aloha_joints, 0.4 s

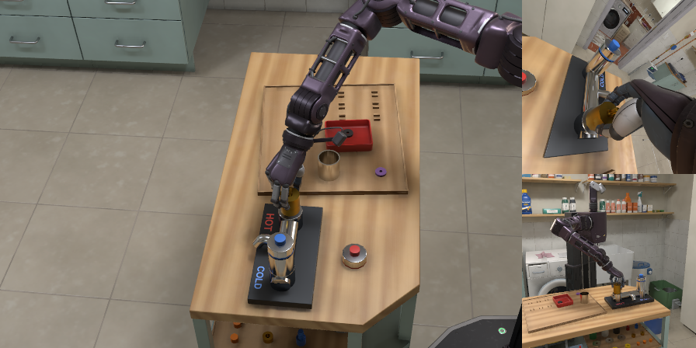R joints 97 65 -129 96 95 -21 -8, 500 -288 106, 0 0 -100, 84 55 0, 34, tips 11 16 104, 20 62 105, 6 62 105, -8 34 49, -18 34 44. Torso joints 761. Base. Camera 885 755 1319, -21 -67 -72, -93 35 -6
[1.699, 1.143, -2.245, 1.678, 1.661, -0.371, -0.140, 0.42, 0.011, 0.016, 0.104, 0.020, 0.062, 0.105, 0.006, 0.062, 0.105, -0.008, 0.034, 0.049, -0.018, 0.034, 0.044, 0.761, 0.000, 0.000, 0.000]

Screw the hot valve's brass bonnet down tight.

[1.613, 1.175, -2.110, 1.847, 0.861, -0.605, 0.949, 0.23, 0.017, 0.053, 0.089, 0.018, 0.040, 0.099, 0.005, 0.042, 0.098, -0.008, 0.035, 0.048, -0.017, 0.034, 0.044, 0.759, 0.000, 0.000, 0.000]
